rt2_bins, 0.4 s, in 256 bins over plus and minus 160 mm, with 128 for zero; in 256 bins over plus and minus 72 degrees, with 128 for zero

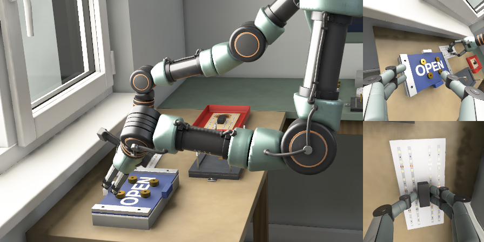R 624 -236 25, 13 1 -99, 99 4 13, 24, tips 0 -22 145, 12 20 147, -12 20 147. L 526 148 142, 45 -61 -66, -34 -79 50, 70, tips 0 44 146, 12 -43 146, -12 -43 147. Base. Camera 41 1328 664, 26 -91 -31, -96 -26 -5

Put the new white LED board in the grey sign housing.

0 128 128 128 128 128 131 216 128 127 128 128 128 127 128 128 127 128 128 128 128 128 128 114 128 128 128 128 128 128 128 128 128 128 128 128
